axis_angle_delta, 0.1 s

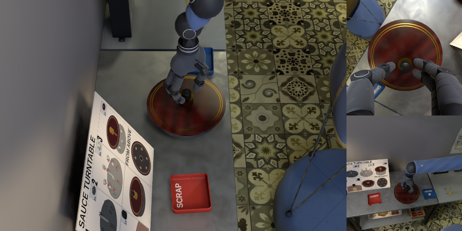R 645 123 104, 0 0 -100, 76 65 0, 45, tips 0 -35 177, 15 33 178, -15 33 178. Base. Camera 555 1321 1422, 7 -64 -77, -99 -10 -1

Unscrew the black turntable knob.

position: 0.0 0.1 -0.4; rotation: 0.82 -0.44 0.38 0.1; gripper: 3.5; thumb: 0.0 0.4 0.0; index: 0.0 -0.5 0.0; middle: 0.0 -0.5 0.0
base: 0.0 0.0 0.0
